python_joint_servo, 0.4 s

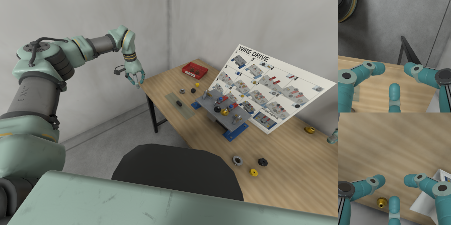R joints 111 90 -101 96 -132 124 105, 346 -585 151, 0 1 -100, 78 62 0, 33, tips 0 -25 147, 21 12 147, -21 12 147. L joints 96 34 -100 69 -116 103 84, 608 266 111, 0 1 -100, 13 99 1, 33, tips 0 24 146, 21 -13 147, -21 -12 147. Torso joints 314. Base. Camera 98 6 541, 60 8 -80, 14 -99 0
right.servo_j([1.939, 1.577, -1.768, 1.682, -2.305, 2.161, 1.827])
right.gripper.move(0.033)
right.move_thumb(0.000, -0.025, 0.147)
right.move_index(0.021, 0.012, 0.147)
right.move_middle(-0.021, 0.012, 0.147)
left.servo_j([1.676, 0.599, -1.746, 1.203, -2.016, 1.799, 1.469])
left.gripper.move(0.033)
left.move_thumb(0.000, 0.024, 0.146)
left.move_index(0.021, -0.013, 0.147)
left.move_middle(-0.021, -0.012, 0.147)
torso.move(0.314)
base.move(0.000, 0.000, 0.000)

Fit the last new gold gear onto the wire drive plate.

right.servo_j([1.940, 1.577, -1.767, 1.686, -2.306, 2.163, 1.830])
right.gripper.move(0.032)
right.move_thumb(0.000, -0.024, 0.146)
right.move_middle(-0.021, 0.012, 0.146)
left.servo_j([1.675, 0.600, -1.747, 1.200, -2.015, 1.799, 1.466])
left.move_index(0.021, -0.012, 0.147)
base.move(-0.004, -0.019, 0.045)
